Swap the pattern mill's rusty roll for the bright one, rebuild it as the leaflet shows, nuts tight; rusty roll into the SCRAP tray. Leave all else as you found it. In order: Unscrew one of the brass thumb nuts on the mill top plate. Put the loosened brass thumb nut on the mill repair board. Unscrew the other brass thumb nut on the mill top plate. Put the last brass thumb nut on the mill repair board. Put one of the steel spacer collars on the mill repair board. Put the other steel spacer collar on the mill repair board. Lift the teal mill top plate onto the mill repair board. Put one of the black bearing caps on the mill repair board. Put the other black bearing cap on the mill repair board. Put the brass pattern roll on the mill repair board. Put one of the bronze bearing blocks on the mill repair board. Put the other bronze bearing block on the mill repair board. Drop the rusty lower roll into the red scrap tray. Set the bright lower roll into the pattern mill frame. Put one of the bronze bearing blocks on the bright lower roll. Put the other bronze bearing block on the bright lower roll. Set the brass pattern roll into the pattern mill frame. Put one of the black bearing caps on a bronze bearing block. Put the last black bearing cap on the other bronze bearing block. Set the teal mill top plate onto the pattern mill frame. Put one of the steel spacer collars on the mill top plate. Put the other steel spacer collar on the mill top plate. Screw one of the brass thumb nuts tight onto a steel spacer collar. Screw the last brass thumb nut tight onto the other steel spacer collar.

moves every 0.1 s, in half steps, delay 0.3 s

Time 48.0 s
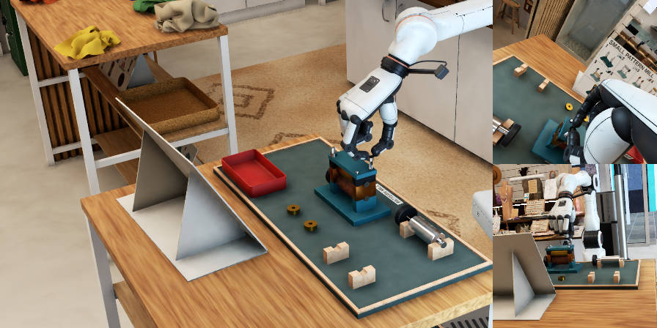C527 R547710653500600500409500458000t524551654i526581657m509562596r486558586l470557578e671650712

R414510434
R419524439
R438556451t501503499i501496498r499501499l500500499
R458588468m500500498r499501498l500500498
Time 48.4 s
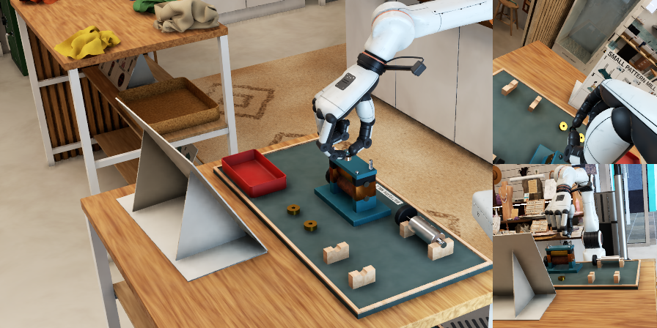C527 R531705640501600501410501457000t524551654i526581657m509562596r486558586l470557578e655650705

R475608482t501504499m500501497r499501497
R486612489m500501497r500501497l501501498
R494610497
R498602501m500500499r500501498l501501499
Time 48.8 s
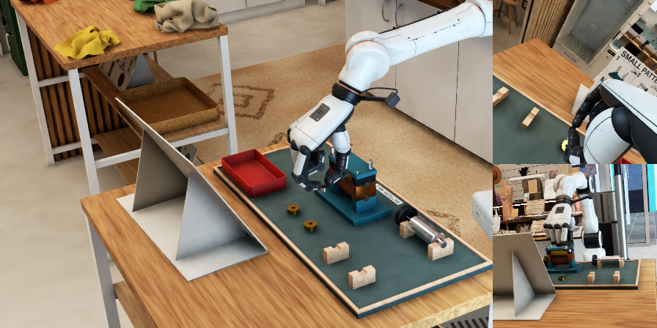C527 R519719630501600501410502457000t524551655i526580657m509562595r486559585l469558576e639653697

R501580502
R501552502
R502524504
hold
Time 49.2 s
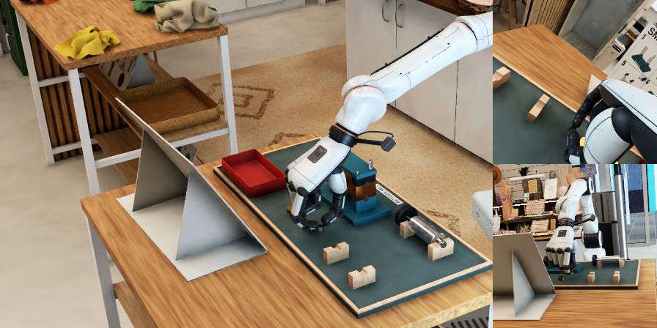C527 R517741629501600501410501457000t525551655i526580657m509563593r486560582l469559575e635654694

R504502503t500502499i500497499m500500501r500500501l500499501
Rm500500502r500499502l500499502
Rm500499503r500499503
Rl501499502
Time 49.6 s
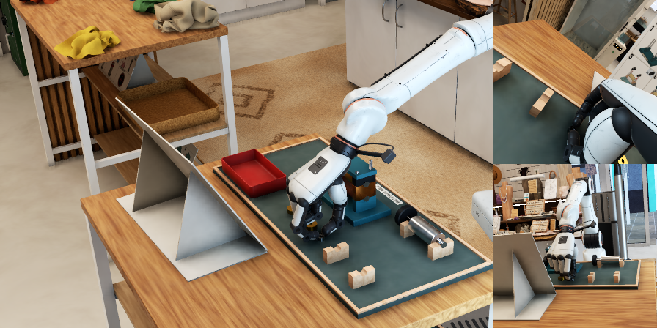C527 R517746629500600500410500457000t525551655i526580657m509563592r486560582l469559574e634655694

Rt500501499i500499499m500500501r500501500l501500500
R501500502t501500500i500499500m500501498r500501498l500500499
Rt500499500i500501500
Rt500498500i500502500r500500499
R503484501t500497500i500503500
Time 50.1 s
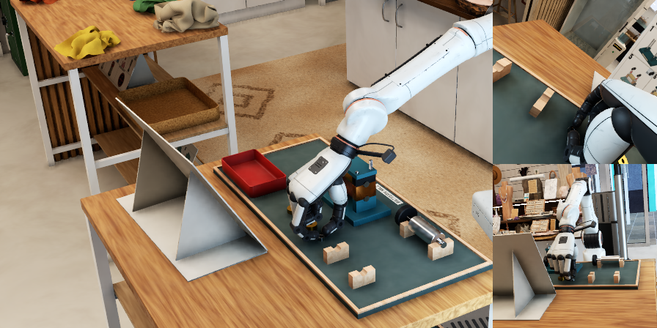C527 R517746629500600500410500457000t524551655i526580657m509562595r486559585l470557577e634655694

R504454503t500494500i499507500m500499504r500499503l500500502
R503420505t500496500m499499508r499500505l501498506
R503400510m499500508r500500505
R507392517m500500503r500501504l501499505
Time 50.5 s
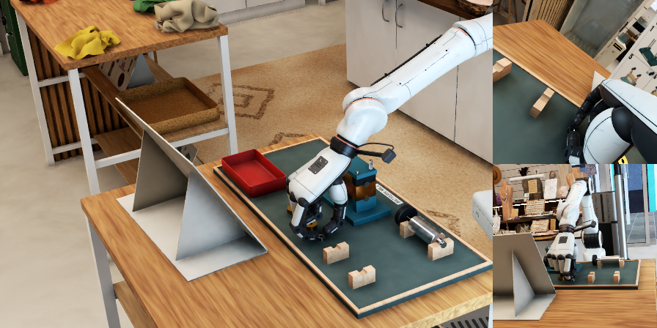C527 R517745629500600500410500457003t525549655i526582657m509563593r486559583l469558576e634655694

R510394528m500500503r500500503
R514404549m500500503r500500503l500500502
R521422570r500499502l500500502
R526448590m500500503
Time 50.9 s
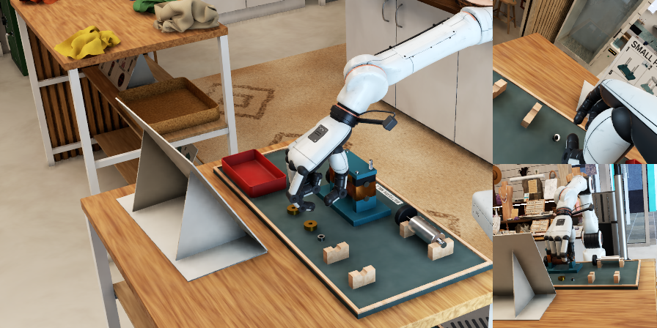C527 R518725630500600500409500457009t524545655i525589657m509562601r486559589l470556582e638653696

R530476602r500499501l501500501
R531496608r500499501
R532502610r500499501
R527510596r500499501
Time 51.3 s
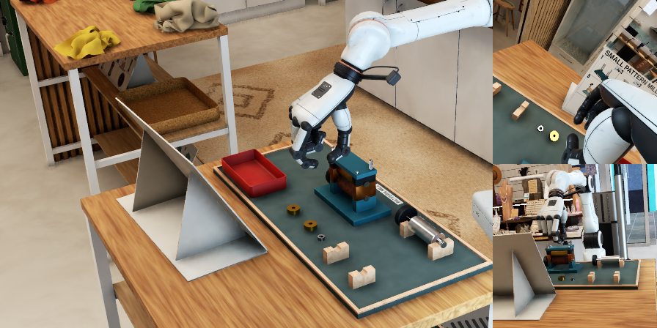C527 R522707644499600500409499458009t524545655i525589657m509562604r486559592l469556585e646651702

R521520575
R513522547
R507514521
hold
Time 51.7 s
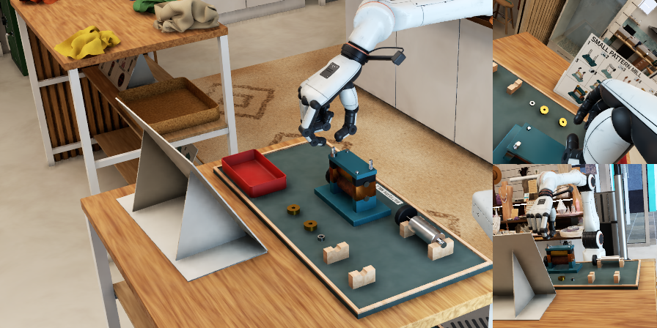C527 R528707666499600499410499457009t524545655i525589657m509561605r486557593l470556585e657650707

hold
hold
R502522504
R502540504500498500500
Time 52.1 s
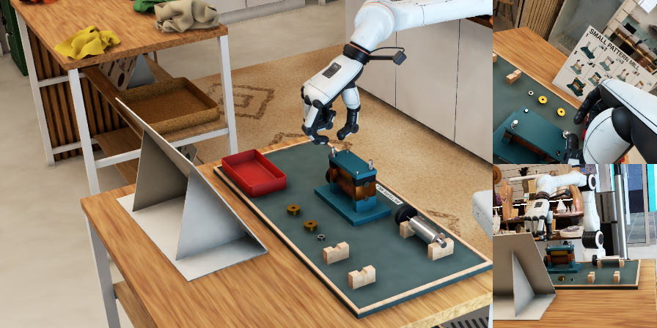C527 R529710672500600499410500457009t524545655i525589657m509561605r486557594l470556585e659650708

R502540504
R502524504
R504512503
hold
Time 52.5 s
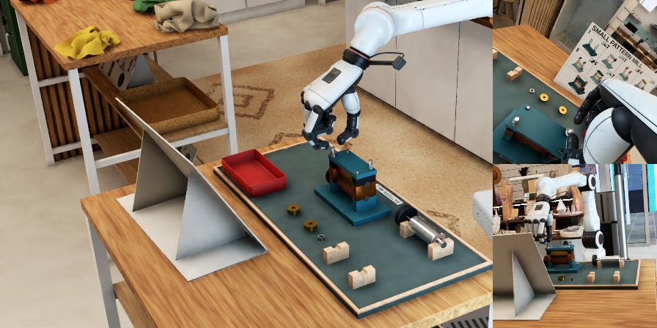C527 R529714672500600500410500457009t524545655i525589657m509561605r486557594l470556585e659650708

hold
R501502502t500503500i500497500
Rt500505500i501495500
Ri501495500
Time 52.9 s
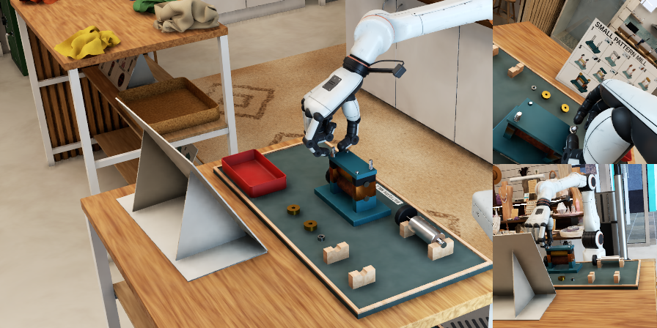C527 R530717672500600500410500457009t524545655i525589657m509561605r486557594l470556585e659650708

Rt500503500i501495500
Rt500503500i500495500
Ri500495500
Rt500503500i500495500
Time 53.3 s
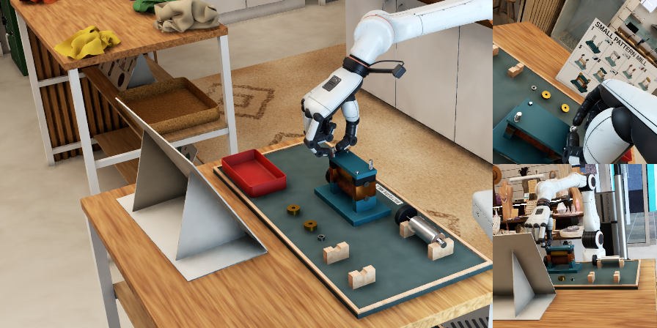C527 R529717672500600500410500457002t525549655i526584657m509562605r486557594l470556585e659650708

Rt500500499i500498499
Rt501502498i501496498m500500497r500500497l500500497
Rt501503497i501496497m500499495r500500496l501500496
Rt500503498r500500496
Rm500500495r500500496l501501496
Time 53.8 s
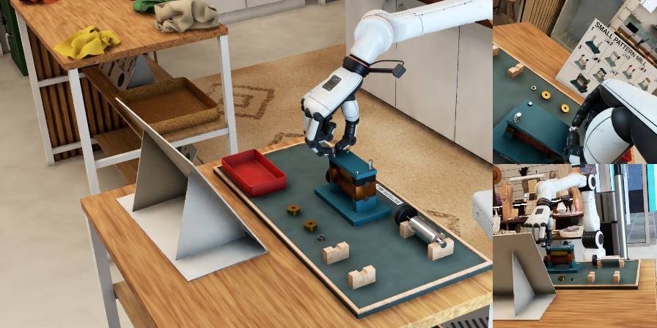C527 R529717672500600500410500457000t524551655i526580657m509562605r486557594l470556585e659650708

Rm500500495r500500496
Rm500500496r500501496l500501497
Rm500500496r500501496l500501497
R504496503
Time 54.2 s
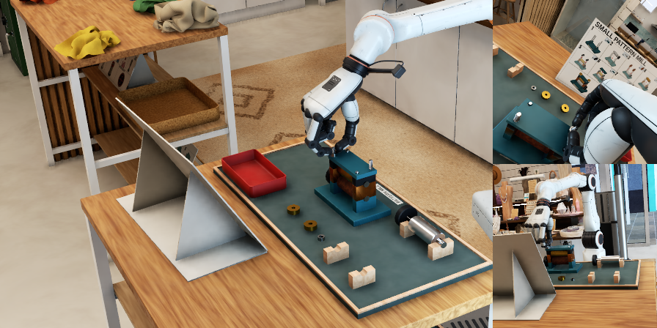C527 R529717672500600500410500457000t525550654i526580657m509561599r486557588l470556580e659650708

R504476503m500501497r499501497l500501497
R499454503
R479442499m500502498r499502498
R455446496t501503499
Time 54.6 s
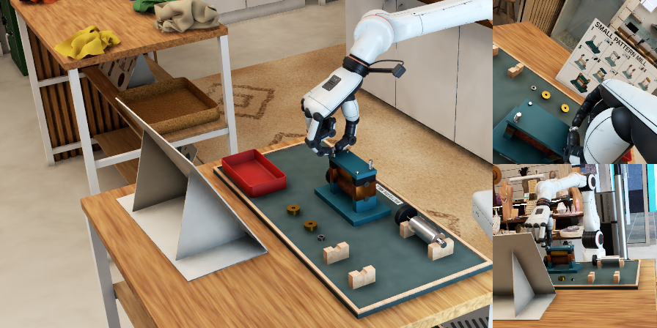C527 R529717672501600500410500457000t524551654i526581657m509561594r486558584l470557576e659650708

R425468494
R409494493t501504499r500501500
R409524493
R420546494
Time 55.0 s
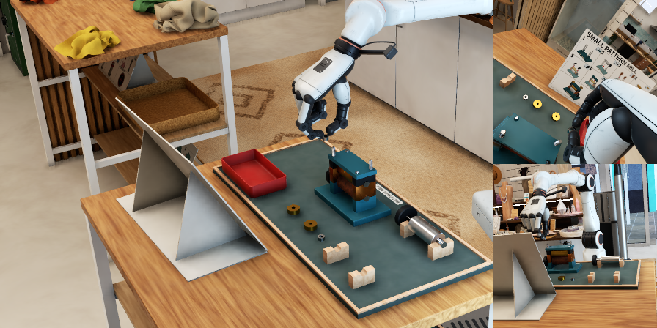C527 R523705671500600500410500457000t524550654i526580657m509563592r486559582l469558574e654650707

R441572495
R461592498
R478602500
R488604502
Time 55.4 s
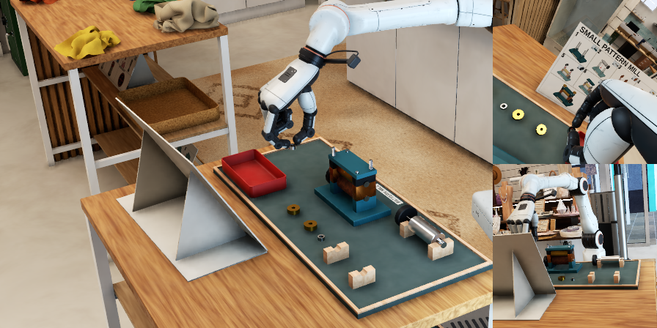C527 R504711669502600500410502456000t525551655i526580657m509563592r486560582l469558574e634654704

R495602503
R497592504
R499570503
R501544502
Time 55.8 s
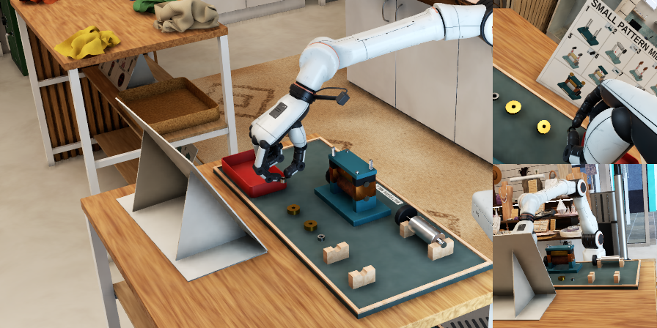C527 R499732669501600500410501456000t525551655i526580657m509563592r486560582l469558574e628656703

R504522503
Rt500503498
Rt500502499i500497499m500499502r500500501l501500501
Rm500499503r500499502l501499502
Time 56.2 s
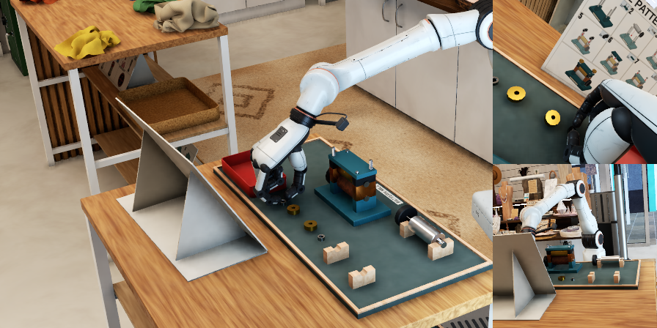C527 R498745669501600500410501456000t525551655i526580657m509563592r486560582l469558574e625657703

Rm500499503r500499503l501499502
Rm500500503l500499502
hold
R501504502
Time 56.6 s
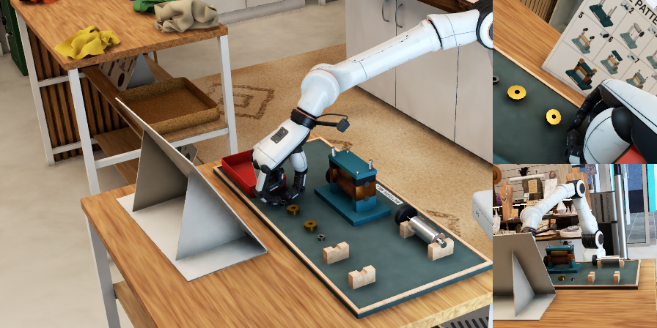C527 R499746669500600500410500457000t525550655i526580657m509562594r486559583l470557576e625657703

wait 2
R503502501i500498499r500500501
Rt500501500i500499500r500500501
Rt500499500i500501500r500500499
R501496502t500498500i500502500r500500499
R501468502t500497500i500503500
R502438504t500495500i499506500m500500502r500499502l500500502
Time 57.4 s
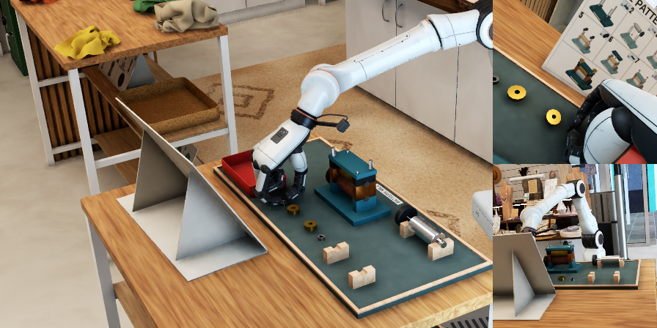C527 R498746669500600500410500457000t524550655i526580657m509562596r486559586l469557577e625657703

R504426503i499507500m500499505r500498504
R504436503m500498505r500499506l500500502
R501462502m500499505r500500506l501500502
R501488502r500500503l501500502
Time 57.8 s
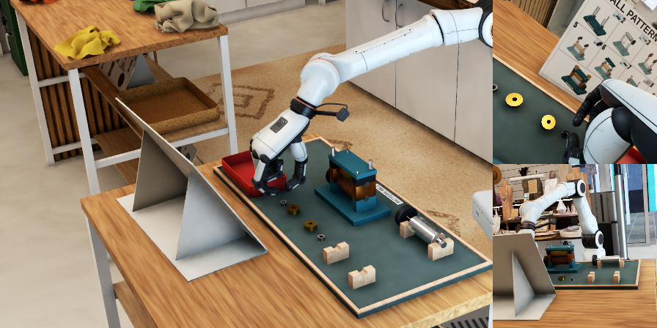C527 R498737669500600500410500457006t524546655i525585657m509562597r486558586l469557578e627656703

Rm499501503r500500502l500500502
Rl500500502
Rm500501502r500500501l500500502
Rt500496505i498506507
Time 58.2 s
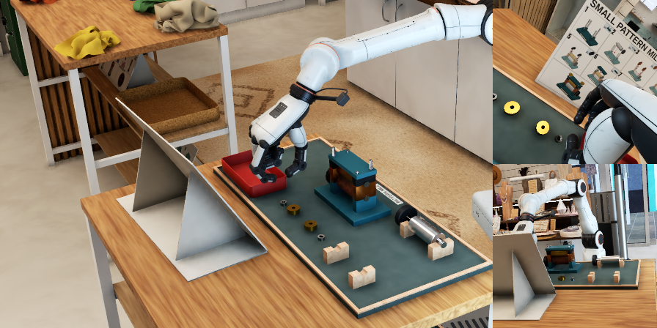C527 R499730669500600500410500457009t524544655i525589657m509561603r486557592l469557581e628656703

Rt500480517i496524519l501499501
Rt500459522i495545520l501499501
Rt500454514i499544510l501499501
Rt498463503
Rt498482498i502513497l500500501
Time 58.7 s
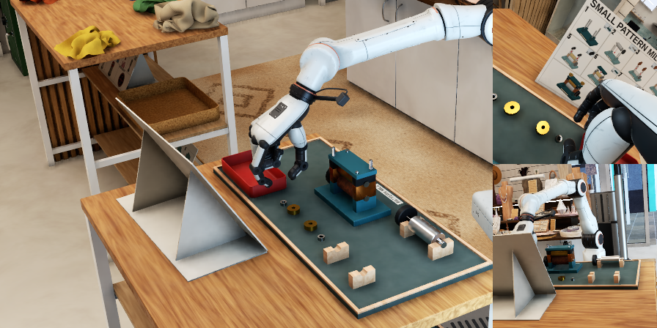C527 R499730668500600500410500457033t524531668i521607673m509562605r486557593l470556583e628656703

Rt498492498
hold
hold
R504470503t500509501i500488502
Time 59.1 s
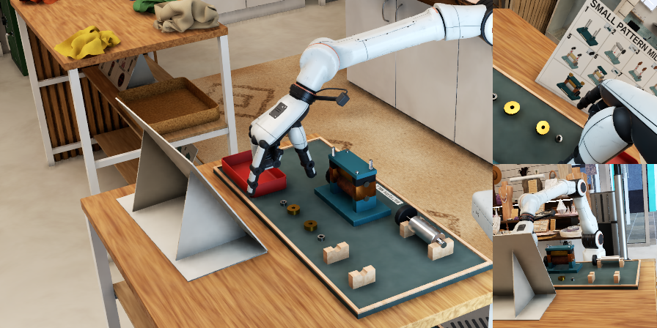C527 R499730668500600500410500457096t522487676i522646677m509562605r486557593l470556584e628656703

R505436502t500511501i500482502
R513410500t500512500i500483501
R526404498t499512500i499487500
R549408495t499513500i499487500
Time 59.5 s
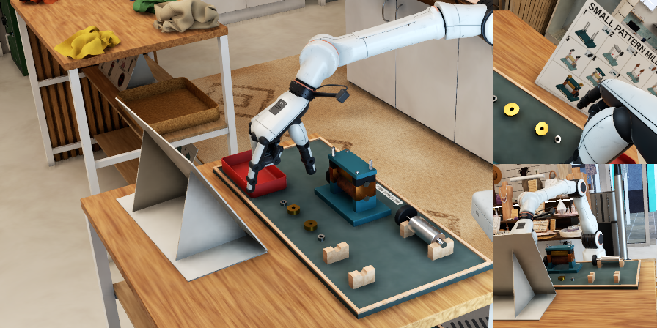C527 R499725668500600500410500457089t522491677i522640677m509562605r486557593l470556585e628656703

R571424490t500514500i500487500
R590456487t500512500i500488500
R604486484t500511500i500488500
R610500486t500511500i500495500
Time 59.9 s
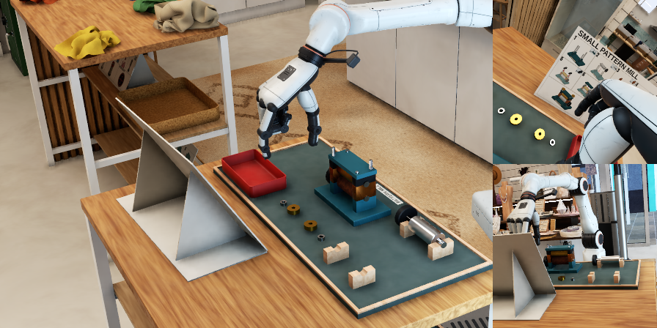C527 R506706667500600500410500457063t521507677i521620678m509562605r486557593l470556585e634654704

R609504484t500510500i500496500
R586516487t500501500i500497500m500500499l500500499
R559524492t501502500i501492500m500500496r500500496l501500496
R529520499t500503500i500499500m499500500r500500501l501500500
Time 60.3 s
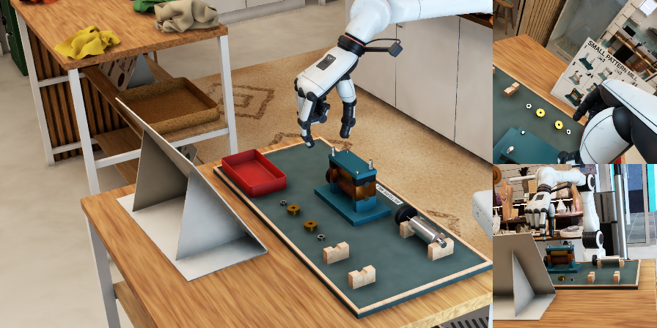C527 R528702664499600500410499457042t521522676i521608678m509562605r486557593l470556585e654650706

R512508501i500498500m500500501r500500501l500500501
Ri500503500m500500503l500500502
Ri500502500m500500501
hold
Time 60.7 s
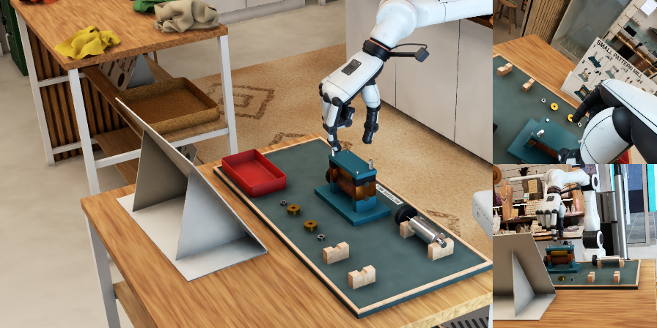C527 R539705662499600500410499457036t522525677i522604678m509562604r486557593l470556583e666650709

hold
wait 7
R501520502
R501540502
R501550502500502500500
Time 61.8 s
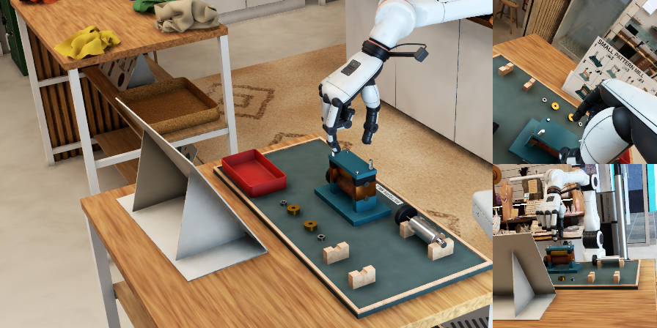C527 R539705662500600500410500457036t521527677i522606678m509562605r486557593l470556584e666650709

R501544502t500503500i499498500
R503532501t500505500i499495500
R504520503t500505500i500495500
R502508504t500504500i500495500
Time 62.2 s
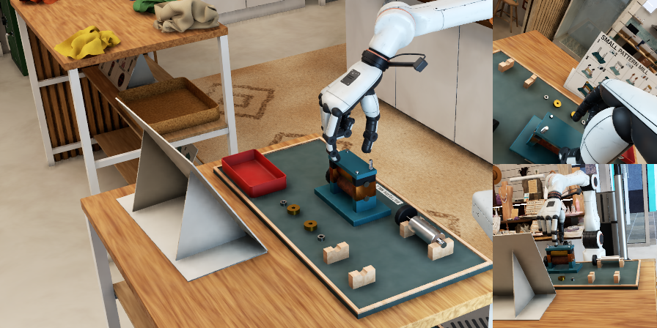C527 R539712662501600500410501457036t521527677i522606678m509562605r486557593l470556584e666650709

Rt500499500i500495500
Rt500504499i500496499
Rt501513498i502489498m500500497r500501497l500500497
Rt501522495i502481495m500499495r500500496l501500496
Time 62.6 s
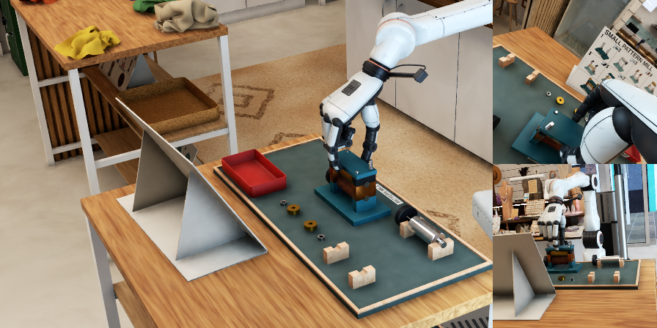C527 R539717662500600500410500457030t521531677i521602678m509562605r486557593l470556584e666650709

Rt501523495i502479495m500500495r500500496l501501496
Rt501523495i502479495m500500495r499500496l501501496
Rm500500495r499500496
Ri503479495m500500496r500501496l500501497
Rm500500496r500501496l500501497
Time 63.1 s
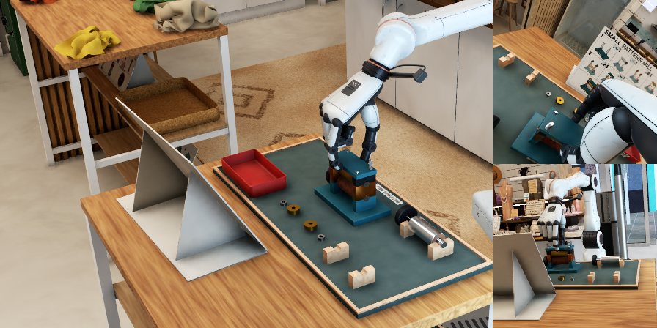C527 R539717662500600500410500457027t521532676i521599678m509561600r486557590l470556581e666650709

Rm500500496r500501496l500501497
Rm500500496r500501496l500501497
hold
Rm500502498r499502498l500501498
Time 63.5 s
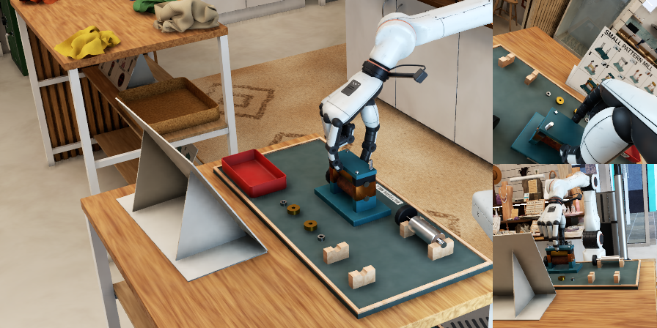C527 R539717662500600500410500457027t521532676i522599678m509561595r486558585l470558576e666650709

hold
hold
R501476502t502523495m500501499r500502499
R501450502
R501432502
